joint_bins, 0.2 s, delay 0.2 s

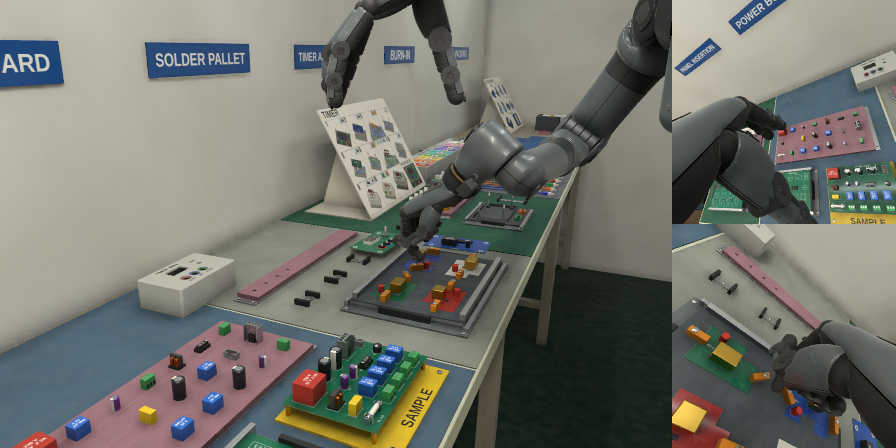R joints 6 45 -47 124 -3 -93 85, 452 -209 63, -3 -6 -100, 86 -51 0, 0, tips 43 81 87, 24 49 121, 6 36 73, -12 33 68. L joints 55 64 -37 132 57 -96 68, 534 139 363, 0 0 -100, -100 0 0, 96, tips 17 13 122, 29 -106 123, 6 -107 125, -18 -107 121. Torso joints 708. Base. Camera 582 706 401, 2 -96 -30, -100 -2 -1

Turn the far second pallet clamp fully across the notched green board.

129 129 123 121 126 135 133 0 128 128 128 128 128 128 128 128 128 128 128 128 128 128 128 128 128 128 128 255 128 128 128 128 128 128 128 128 128 128 128 128 129 128 128 128
